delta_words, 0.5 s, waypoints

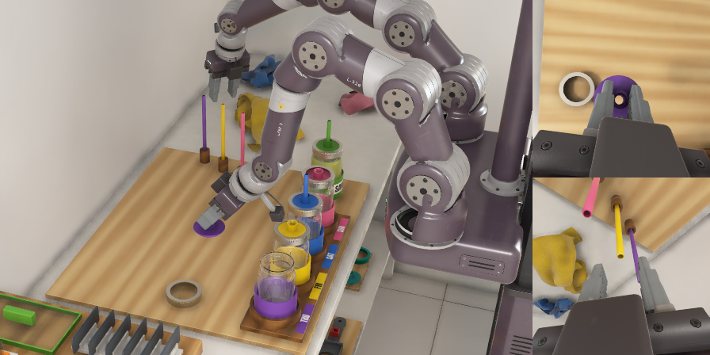R -84 979 1930, -13 96 23, -87 0 -49, 40. L -96 1046 1497, -56 78 28, 45 0 89, 21. Base. Camera 1211, 1 53 85, 100 -2 0

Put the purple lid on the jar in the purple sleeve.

R right 0 tipaway 0 L right 105 up 41 near 95 tipnear 1 ccw 7 close 10 B500500500
